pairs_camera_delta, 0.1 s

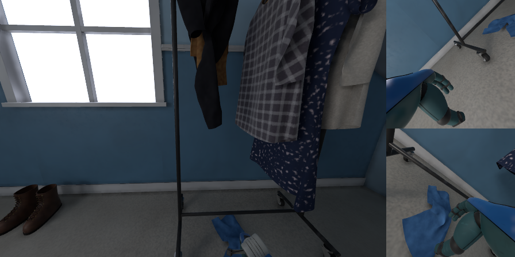R 235 589 602, 0 97 25, 30 -24 92, 68, tips 15 5 124, 21 88 125, 4 88 125. L -298 593 421, 0 97 25, 5 25 -97, 57, tips 15 -11 124, 21 -83 125, 4 -83 125. Base. Head -3 14. Camera 905, 0 -97 -25

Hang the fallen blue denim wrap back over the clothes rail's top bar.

R: position x=+0 y=+4 z=+2 rotation rx=+0.0 ry=+0.2 rz=+0.0 grip=-1 thumb thumb_x=+0 thumb_y=+0 thumb_z=+0 index index_x=+0 index_y=+0 index_z=+0 middle middle_x=+0 middle_y=+0 middle_z=+0 | L: position x=+0 y=+0 z=+0 grip=-1 thumb thumb_x=+0 thumb_y=+1 thumb_z=+0 index index_x=+0 index_y=+0 index_z=+0 middle middle_x=+0 middle_y=-1 middle_z=+0 | base forward=+0 left=+0 turn_left=+0.0
